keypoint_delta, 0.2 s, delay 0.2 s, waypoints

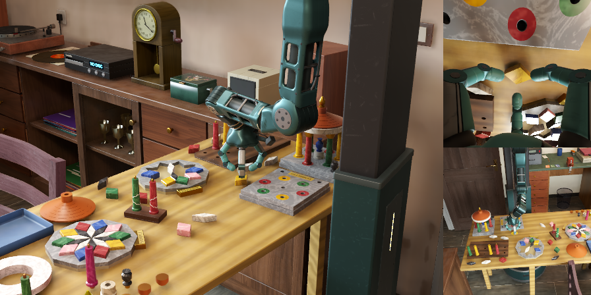R 59 743 1679, 0 100 0, -89 0 -46, 47, tips 0 -31 136, 28 16 137, -28 16 137. Base. Camera 1615, 0 37 93, 100 0 0

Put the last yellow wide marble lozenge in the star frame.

R500517501505500502497500498t500501500i500500500m500500500 B500500500
